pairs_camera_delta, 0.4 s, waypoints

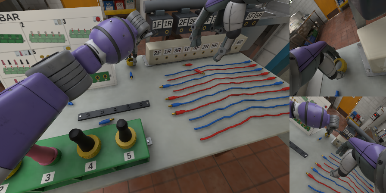R 151 -119 275, 0 64 77, -37 -71 60, 59, tips 15 10 124, 24 84 125, 6 84 125, -10 40 66. L -72 -194 605, -1 64 77, 54 65 -54, 44, tips 15 -17 124, 24 -75 125, 6 -76 125, -10 -40 61. Base. Head 0 50. Camera 1171, 0 -64 -77

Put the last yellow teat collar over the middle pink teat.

R: position x=+1 y=+0 z=+1 grip=+1 thumb thumb_x=+0 thumb_y=+0 thumb_z=+0 index index_x=+0 index_y=+0 index_z=+1 middle middle_x=+0 middle_y=+0 middle_z=+0 ring ring_x=-1 ring_y=+1 ring_z=+0 | L: position x=-10 y=-7 z=-86 rotation rx=-0.1 ry=+15.3 rz=+18.3 grip=-15 thumb thumb_x=+1 thumb_y=-21 thumb_z=-4 index index_x=-1 index_y=+11 index_z=-2 middle middle_x=+0 middle_y=+12 middle_z=-3 ring ring_x=+0 ring_y=-1 ring_z=-4 | base forward=+0 left=+0 turn_left=+0.0
